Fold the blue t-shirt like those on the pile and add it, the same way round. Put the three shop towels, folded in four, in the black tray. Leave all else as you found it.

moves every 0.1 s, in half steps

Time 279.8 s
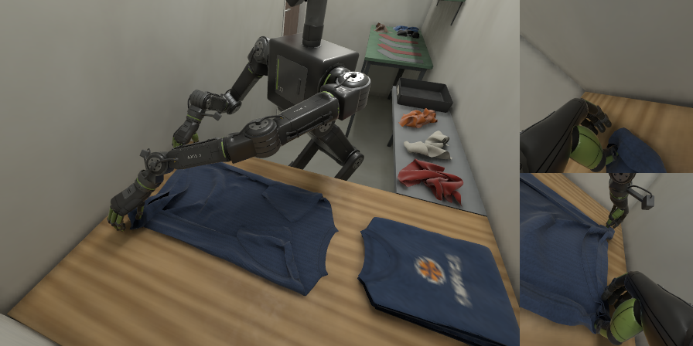C543 R435665450497600496443495418033t515523624i522571625m504571625r488569622l472571609e470652537 L405663370485598490582518555033t515478624i521429625m504430625r487430622l472428609e507602394

Ll500499500
hold
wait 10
R500490500 L500486500502500499500
R500480500 L496472501502498496500
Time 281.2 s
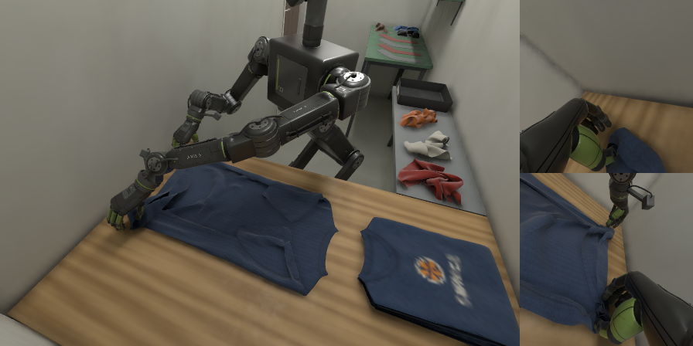C543 R435664450497600496443495418033t515523624i522571625m504571625r487571622l473573609e470652537 L405663370486599491582517555033t515477624i521429626m504429625r488430622l472427609e507602395

R497468500 L494458502505498493500
R496462498 L498450504507500492500
R496462495502502499500 L501450502505498493500
R497464487502504499500 L506456501503496495500
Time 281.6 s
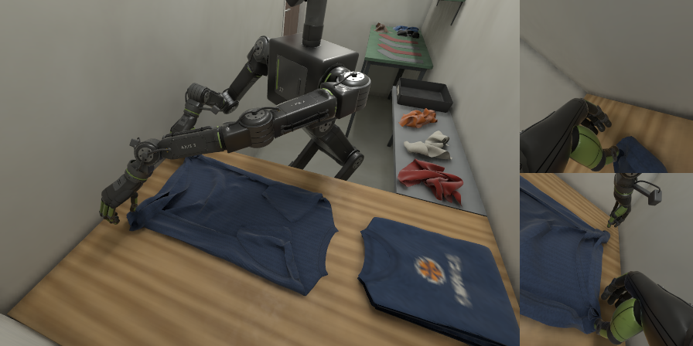C543 R434657450497600496442495419033t515523624i522571625m504571625r487571622l473573609e466650534 L404654370491599494582511556033t515477624i521429626m504429625r488429622l472427609e503597400

R495468478503508498500 L511458501503496495500
R493470469503510498500 L517460499502496496500
R490470459503508500500 L523464500503494498500
R488472450503508500500 L528468500503494498500
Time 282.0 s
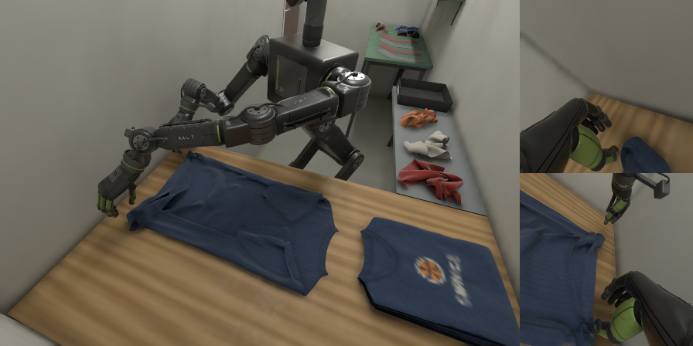C543 R432651443498600498437497422033t515523624i522571625m504571625r487571622l473573609e462647524 L406646370494600496580507559033t515477624i521429626m504429625r488429622l472427609e505593395

R486474444503508498500 L533470499502494496500
R487476442503510498500 L536474500502494496500e526474462
R488482450502508499500 L531482501503496498500
R493488462 L526488500503498498500
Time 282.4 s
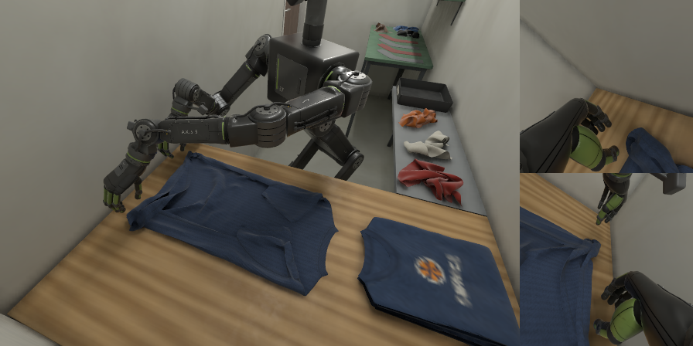C543 R429647431500600500432500426033t515523624i522571625m504571625r487571622l473573609e458642510 L412640370496600497578505563033t515477624i521429626m504429625r488429622l472427609e511588386

R498496481 L514494502
R499496496
hold
hold
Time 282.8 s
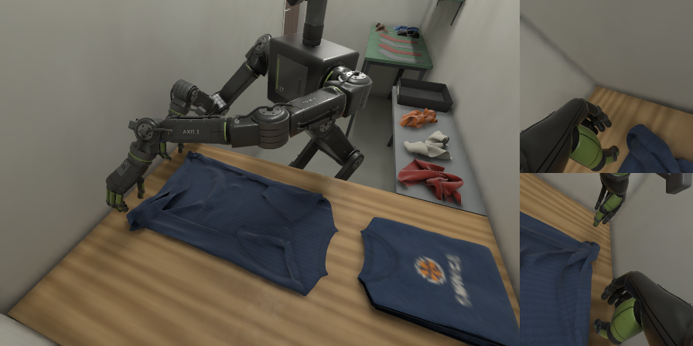C543 R428646429500600500432500426033t515523624i522571625m504571625r487571622l473573609e458641508 L414640370497600498578503563033t515477624i521429626m504429625r488429622l472427609e512587384

hold
hold
B500500504
B500502515
B500504531
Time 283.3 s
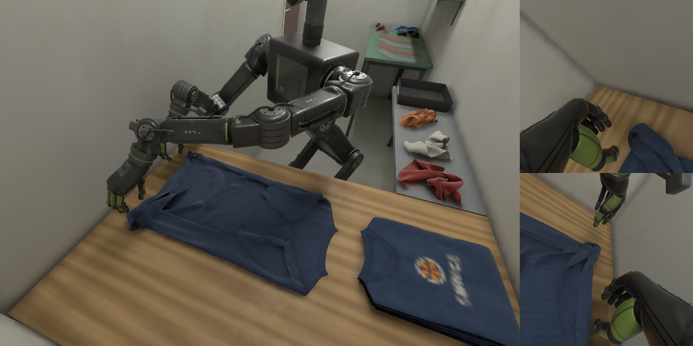C543 R429646427500600500434500425033t515523624i522571625m504571625r487571622l473573609e458641506 L416640368498600498577503564033t515477624i521429626m504429625r488429622l472427609e514587384

B500505547
B500506559
B499508566
R503498500 B499508568
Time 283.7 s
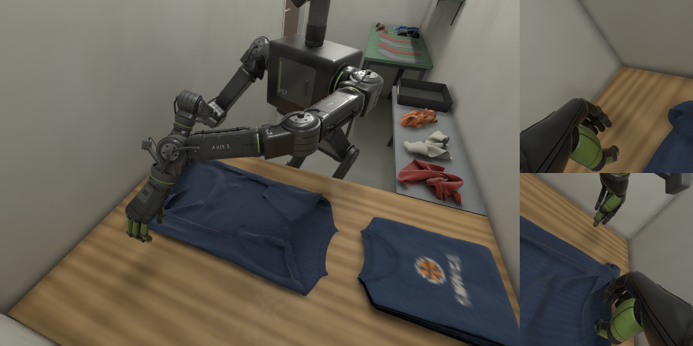C543 R442646405500600500447500415033t515523624i522571625m504571625r487571622l473573609e457641488 L438640344498600497565503576033t515477624i521429626m504429625r488429622l472427609e532587376

B500507567
B500507561
B500506551
R501498502500502500500 B500504538
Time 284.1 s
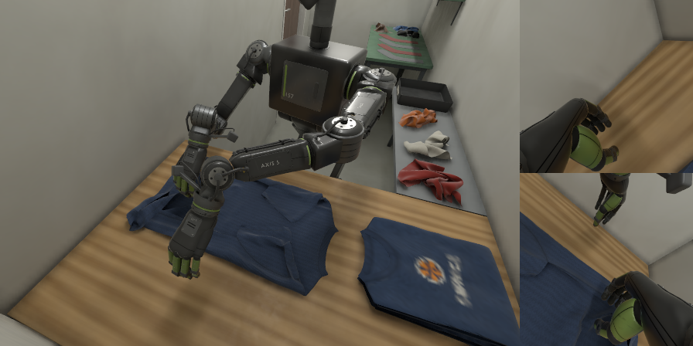C543 R460646384500600500463500407033t515523624i522571625m504571625r487571622l473573609e460641468 L468640324498600497550503587033t515477624i521429626m504429625r488429622l472427609e554587372

B500502522
hold
hold
hold
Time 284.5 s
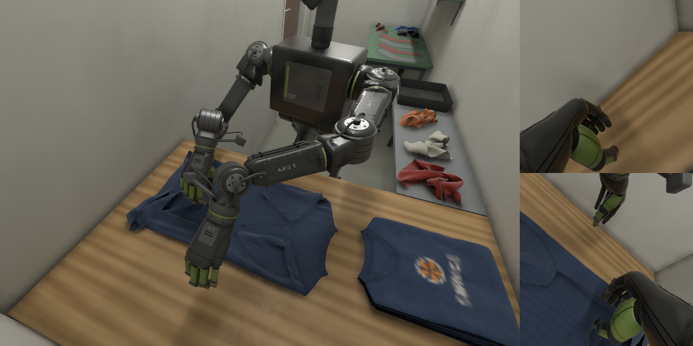C543 R465646380500600500466500406033t515523624i522571625m504571625r487571622l473573609e461641464 L474640320498600497547503588033t515477624i521429626m504429625r488429622l472427609e559587372

hold
hold
R490498497 L516500510
R476498496500502500500 L529500518
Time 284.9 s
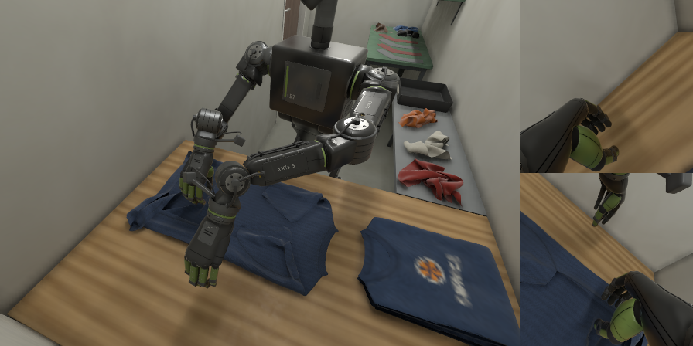C543 R464646380500600500466500406033t515523624i522571625m504571625r487571622l473573609e461641464 L475640321499600497547503588033t515477624i521429626m504429625r488429622l472427609e560587371

R462498494500504500500 L543502525500502500500
R451498493500506500500 L552504530
R441498491 L561506535502502499500
R437498489498504501500 L564506538
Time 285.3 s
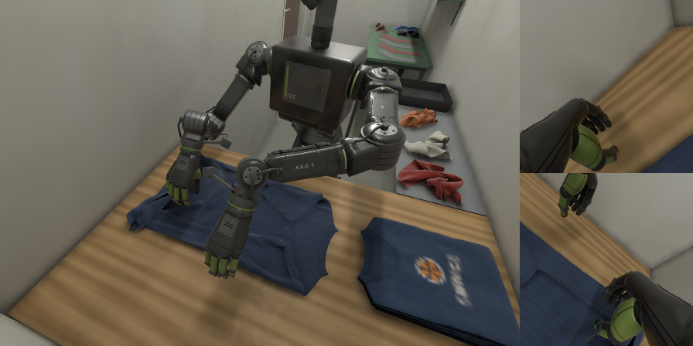C543 R453647378500600501463501407033t515523624i522571625m504571625r487571622l473573609e458639464 L485641327498600497548504588033t515477624i521429626m504429625r488429622l472427609e574586365

R436498487498506501500 L566508542e569496484
R434498488500506500500 L568508540504502499500e568496486
R434498488500506500500 L568506540e567494490
R436498487498506501500 L568506540502502499500
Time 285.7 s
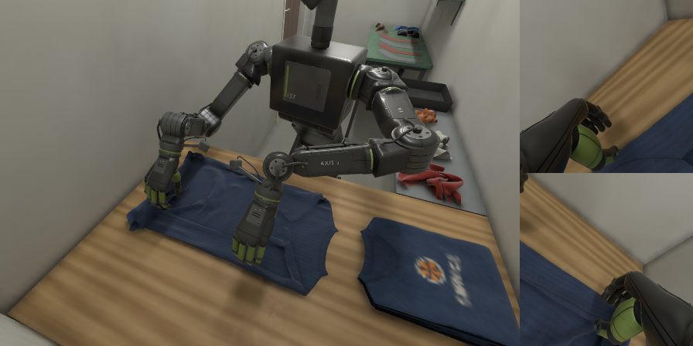C543 R439647375500600501459501409033t515523624i522571625m504571625r487571622l473573609e454634463 L500643335498600498549502587033t515477624i521429626m504429625r488429622l472427609e590585362

R437500489498506501500 L568506540502502499500
R436498490498506501500 L566506542503502498500
R434498488498506501500 L565508540
R436500490498506501500 L565508540502502499500
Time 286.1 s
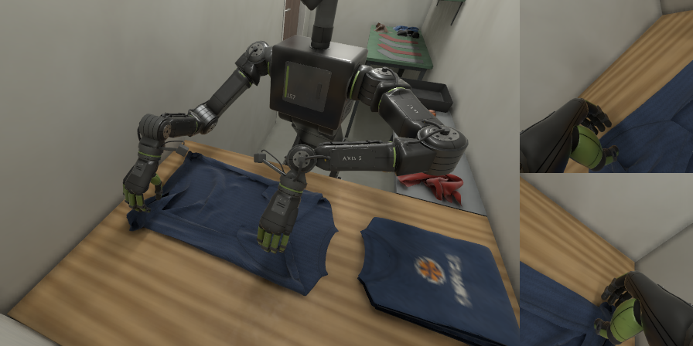C543 R425647371500600501455500411033t515523624i522571625m504571625r487571622l473573609e451629461 L514645344499600499550501587033t515477624i521429626m504429625r488429622l472427609e604586362

R441500491498506501500 L561506538
R447498491 L555504533502502499500e549498507
R458498492500504500500 L544504526e536496507
R469498497 L532502521502502499500e528498506
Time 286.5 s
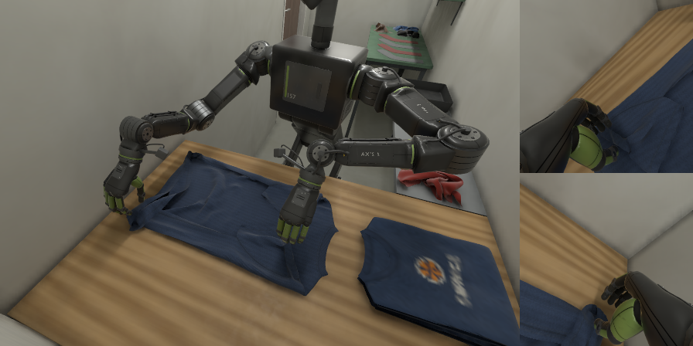C543 R413647369500600501452501412033t515523624i522571625m504571625r487571622l473573609e450623458 L525646351499600499551501586033t515477624i521429626m504429625r488429622l472427609e615586364

R483498498498502501500 L517502512
L507498505
hold
hold
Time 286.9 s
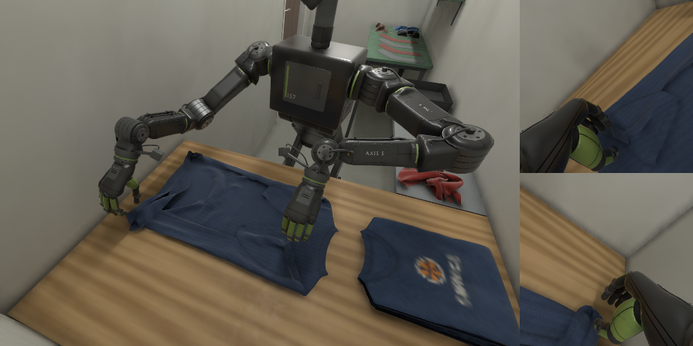C543 R411648369500600500452500412033t515523624i522571625m504571625r487571622l473573609e449622457 L528646352500600500551500586033t515477624i521429626m504429625r488429622l472427609e617586364

hold
hold
hold
L498498501
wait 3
R501502502t500494500i499505500m500506500r500506500l500506500 L500506500t500504500i500496500m500496500r500496500l500496500
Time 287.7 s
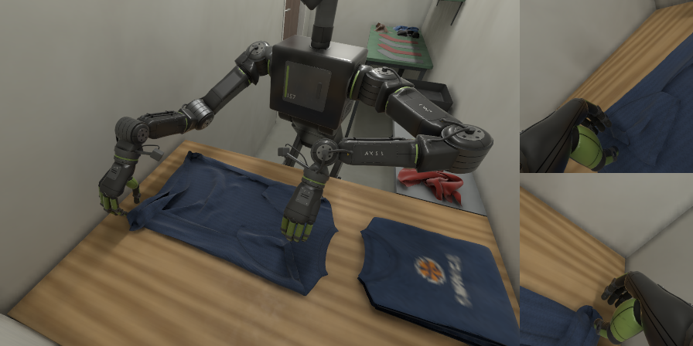C543 R411648369500600500452500413033t515523624i522571625m504571625r487571622l473573609e449622457 L527646352500600500551500586033t515477624i521429626m504429625r488429622l472427609e617586364

R500506500 L498514497500502500500
R498512501i500504500 L495522494500504500500
R497518500 L494530489500506500500
R498524501 L494534489500506500500
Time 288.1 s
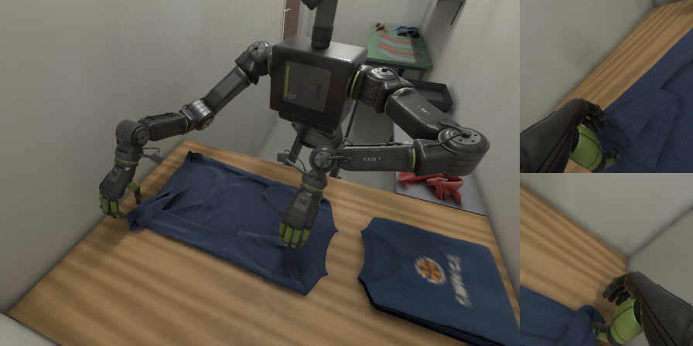C543 R410650368500600500452500412044t515517624i521576625m504577626r487577622l473579609e450623457 L526651350500600500554500584040t515481624i521426626m504425625r488426622l472423609e616589364

R498524501 L495534494500506500500
R500526500 L498534497500506500500
R500528500499500498500 L500534500
R501532502 L500534500500504500500
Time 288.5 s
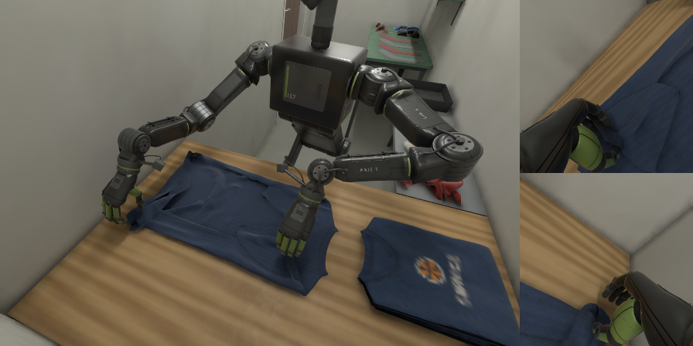C543 R410657368500600500452500412044t515517624i521576625m504577626r487577622l473579609e451625457 L526659349500600500557500582041t515481624i521426626m504425625r488426622l472423609e615593364

R500532500 L500534500e494512499
R501528502 L501528502e494508499
R501518502 L501518502
R501508502 L501508502
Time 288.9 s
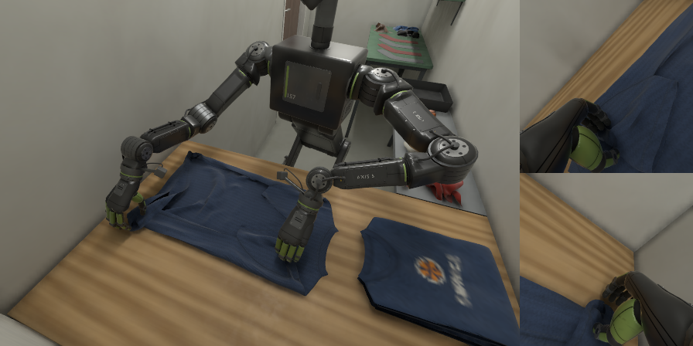C543 R410663368501600500452500412044t515517624i521576625m504577626r487577622l473579609e452626458 L526665349500600500558499581041t515481624i521426626m504425625r488426622l472423609e614595364

hold
hold
R500496503
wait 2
R500496503
hold
R500496503
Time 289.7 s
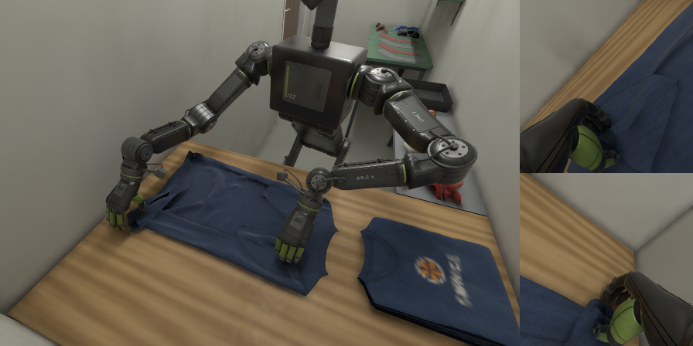C543 R410663368500600500452500412044t515517624i521576625m504577626r487577622l473579609e452626458 L526666349500600500558499581041t515481624i521426626m504425625r488426622l472423609e614595364

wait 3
Rt500505500i500495500m500495500r500494500l500494500 Lt500494500i500506499m500505500r500505500l500505500
hold
Rt500505500i500495500m500495500r500494500l500494500 Lt500495500i500505500m500505500r500505500l500505500
Rt500504500i500496500m500494500r500494500l500495500 Lt500496500i500504500m500505500r500505500l500505500
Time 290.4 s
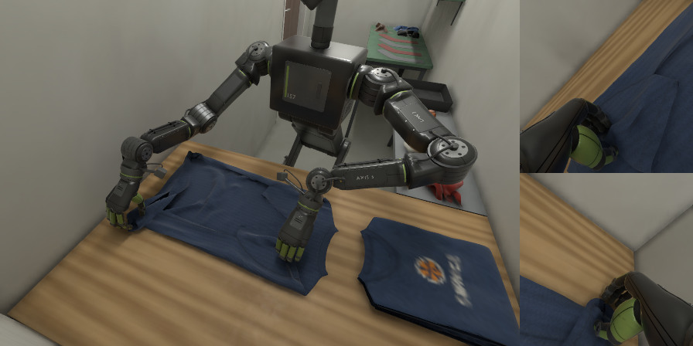C543 R409663368500600500452500412035t515522624i521571625m504572626r487571622l473573609e452626458 L526666349500600500558499581030t515475624i521431625m504430625r488431622l472428609e614595364

Rt500504500i500496500r500494500l500495500 Lt500496500i500504500m500505500r500505500l500505500
Rt500504500i500496500m500494500r500494500l500495500 Li500505500m500505500r500505500l500505500
Rt500504500i500496500m500494500r500494500l500495500 Lt500496500i500504500m500505500r500505500l500505500
Rt500504500i500496500m500494500r500494500l500495500 Lt500496500i500504500m500505500r500505500l500505500
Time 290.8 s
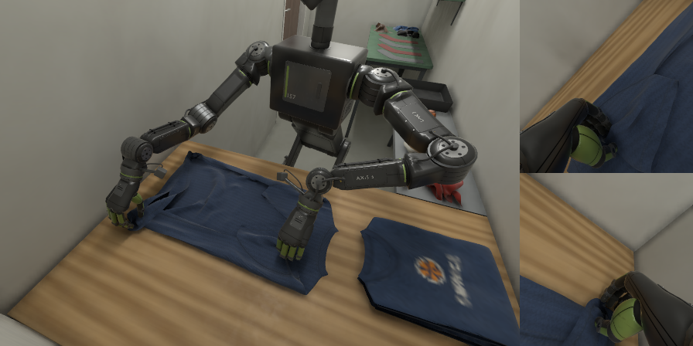C543 R409663368500600500452500412024t515526624i521566625m504564626r487563622l472566609e452626458 L526666349500600500558499581020t515471624i521437625m504437625r488437622l472435609e614595364

Rt500504500i500495500m500494500r500494500l500496500 Lt500496500i500504500m500505500r500505500l500505500
Rt500504500i500495500m500494500r500494500l500496500 Lt500496500i500504500m500505500r500506500l500505500
Rt500504500i500495500m500494500r500494500l500496500 Lt500496500i500505500m500505500r500506500l500505500
Rt500505500i500495500m500494499r500494499l500496500 Lt500496500i500505500m500505500r500506500l501505500
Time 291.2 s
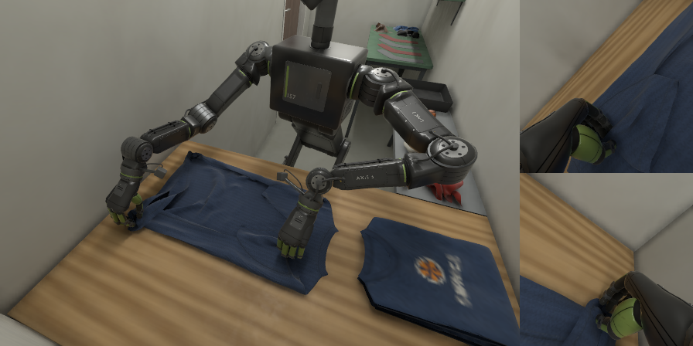C543 R409663368500600500452500412012t515531624i521560625m504557626r487555622l472560609e452626458 L526666349500600500558499581009t516466624i521442625m504443625r488444622l472442609e614595364

Rt500505500i500495500m500494499r500494499l500495500 Lt500495500i500505500m500505500r500506500l501505500
Rt500505500i500495500m500494500r500494500l500495500 Lt499495500i500505500m500505500r500506500l500505500
Rt499505500i500495500m500495500l500495500 Lt499495500i500506500m500506500r500505499l500505500
Rt499505500i500495500m500496500l500495500 Lt500493499i500507499m500506499l500505500
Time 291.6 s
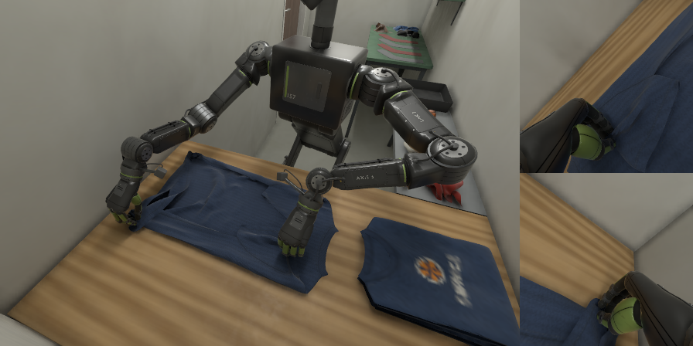C543 R409663368500600500452500412000t515537624i521554626m504549625r487548622l472554609e452626458 L526666349500600500558499581003t515464625i522446626m504448627r488452622l472448609e614595364

Rt500505500i500494499m500497500l501495500 Lt500493499m500504499
Rt500505500i500494499 Lt501481494i498511496m501506497
Rt500506500 Lt503468487i497517493m501510495
Rt500507499l500499500 Lt505459479i497522490m501513493
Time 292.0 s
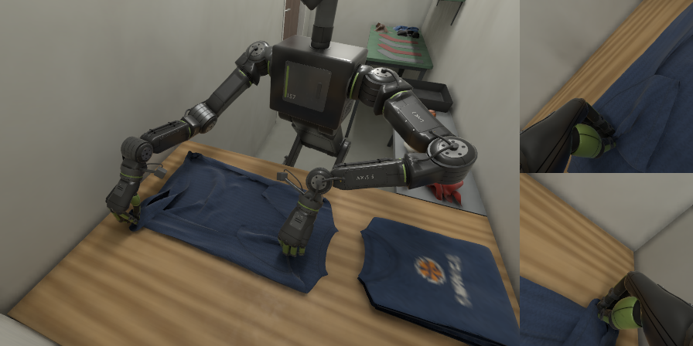C543 R409663368500600500452500412000t514540626i522549625m504547626r487547622l473549609e452626458 L526666349500600500558499581000t516462626i524449626m504450626r488453621l472451609e614595364

Rt501509497i499495498m501498498
Rt503522490i498488495m501494496 Lt504462480m502511494
Rt505534483i497482492m501491495 Lt506462480
Rt506537480i497480490m501490494 Li496522489
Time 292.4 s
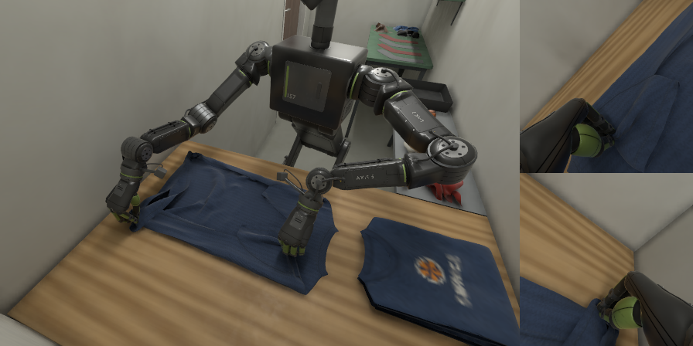C543 R409663368500600500452500412000t513543624i522548625m503547625r487547622l472549609e452626458 L526666349500600500558499581000t515460625i523448626m505451626r488453621l472451609e614595364

Rt506534481 Lm500512494
Li496524489
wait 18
R501498502
hold
hold
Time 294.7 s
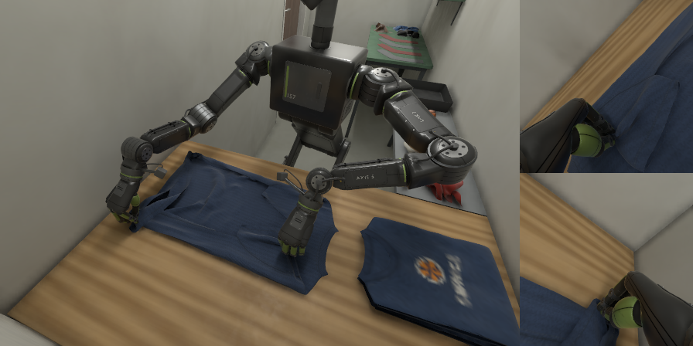C543 R410663368500600500452500412000t513546623i522548625m504547625r487547622l472549609e452626458 L526666349500600500558499581000t516460625i522447626m506451626r488453621l472451609e614595364

R501492502 L498490501
R501484502 L499480498
R501476502 L498470497498498501500
R501474502 L496466495498496501500
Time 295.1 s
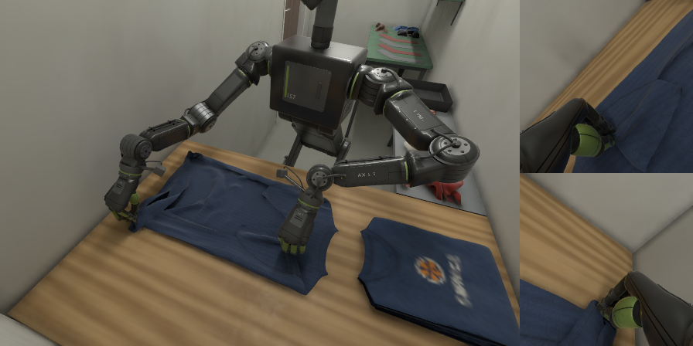C543 R410660368500600500452500412000t513546623i522548625m504547625r487547622l472549609e452626458 L525662348500600500557500582000t516460625i522447627m506451626r488453621l472451609e614594364

R500470500501500502500 L495462494500496500500
R502468499 L494458489500496500500
R502466499 L493458488500496500500
R502468499t502497501i499502500m500503500r501504500l500504500 L493460488500496500500
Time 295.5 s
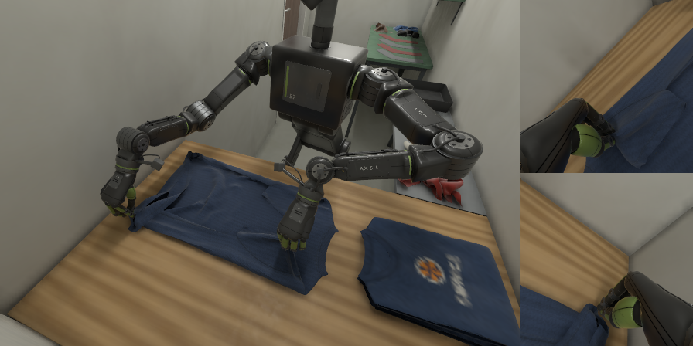C543 R409654367500600500452500413000t513546623i522549625m504548625r487547622l473549609e451623456 L524654345500600500555500584000t516460625i522447627m506451626r488453621l472451609e614590363

R500468497 L492464486500496500500e488480497
R500468497t502501500i499498499m500501499r500503500 L491464482e489476496
R499466496t502513495i499492497m500498498 L491464479500498500500
R499472496t502508497i500494498m500499499 L489466480500496500500
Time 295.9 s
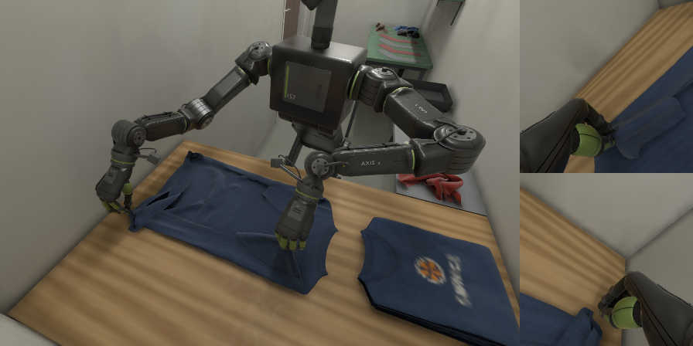C543 R409647366500600500452500413000t514545624i521552626m503550625r487551622l472553609e450620455 L521646341500600500553500585000t516460625i522447627m506451626r488453621l472451609e612586363

R499468493t501501499i500498499m500500501 L487464477
R499470493m500500501 L487466474500496500500
R499468493m500499500 L488468472
R499470493m500500499 L485468471498496501500
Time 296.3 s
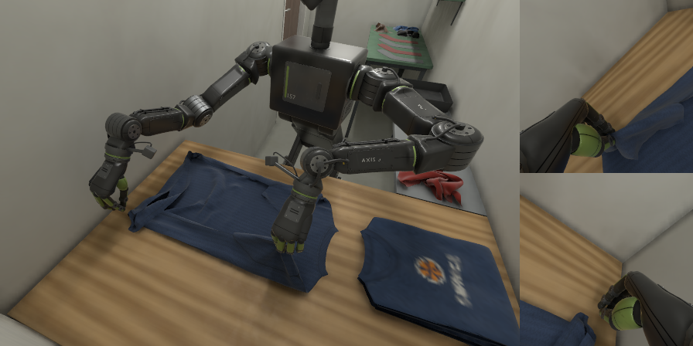C543 R409641364500600500452500413000t514544623i522552626m503550626r487551622l472553609e450616452 L518640335500600500551500586000t516460625i522447627m506451626r488453621l472451609e609583363

R498472491 L486472473
R499476493 L487476474
R499480496 L490482478500498500500
R498486497 L492486483
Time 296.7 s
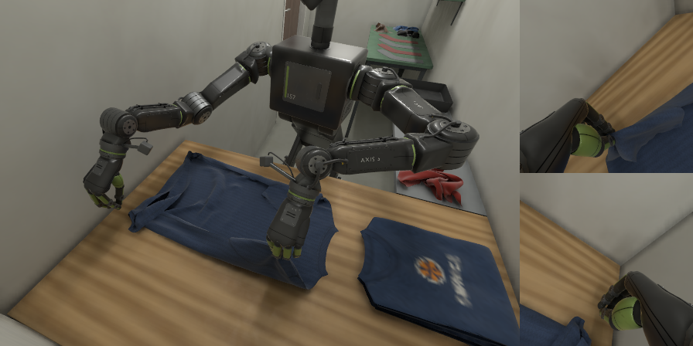C543 R408637362500600501452500413000t514544623i522552626m503550625r487551622l472553609e450611449 L516636330500600501549500587000t516460625i522447626m506451626r488453621l472451609e605582362

R499490498i500498500 L497490493
hold
hold
hold
Ri500498499
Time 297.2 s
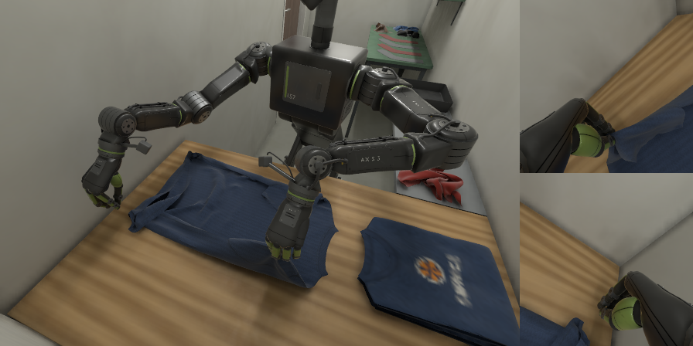C543 R408636362500600500452500413000t514544623i522552626m503550625r487551622l472553609e450610449 L515635329500600500549500587000t516460625i522447626m506451626r488453621l472451609e604582362

hold
Rt500502499m500499500 L501498502
hold
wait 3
R502506503t500501499
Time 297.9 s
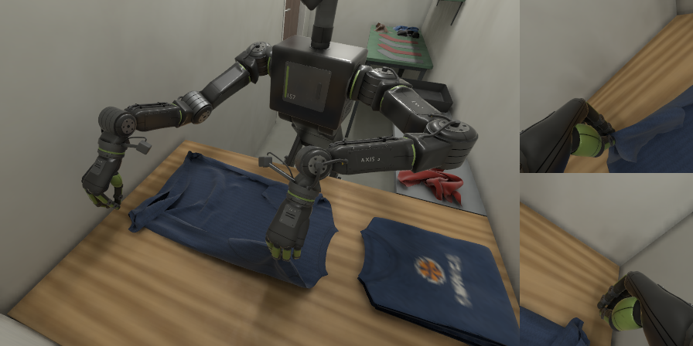C543 R408636362500600500452500413000t514544623i522552626m503550625r487551622l472553609e450610449 L515635329500600500549500587000t516460625i522447626m506451626r488453621l472451609e605582362

R504518505t500496500i500503500m500504500r500504500l499504501
R503534507t500487501i501512502m499513502r500511500l499511501
R505542509t500481501i501513500m500514501r500515500l500511500
R505548509i499514500m501512500r501510499l501512499
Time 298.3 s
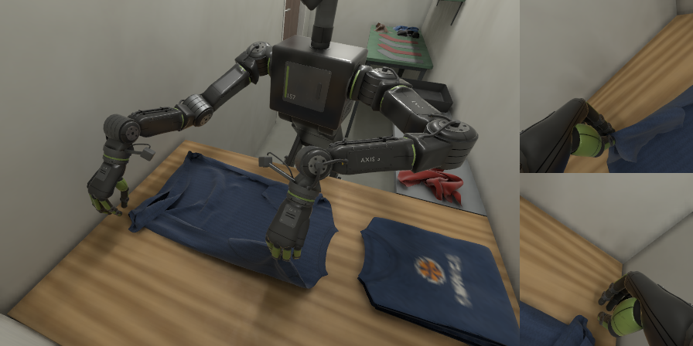C543 R409643363500600501452500413014t514532624i523561627m503561626r487561622l472562610e451615451 L515635329500600500549500587000t516460625i522447626m506451626r488453621l472451609e605582362

R503548507i499508499m501507499r500508500
R502548506499500498500r500504500l500506500
R504548505m500502500
R502548503t501500500i499500500l500501500
